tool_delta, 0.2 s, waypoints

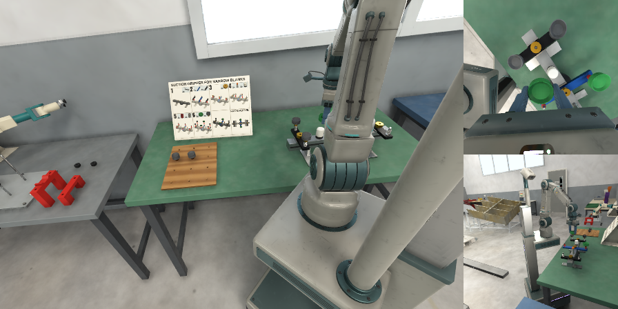R 318 442 726, 0 100 1, 41 -1 91, 48. Base. Camera 1451, -6 63 77, 100 9 0

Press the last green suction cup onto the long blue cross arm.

R445502509501499499490 B500500500
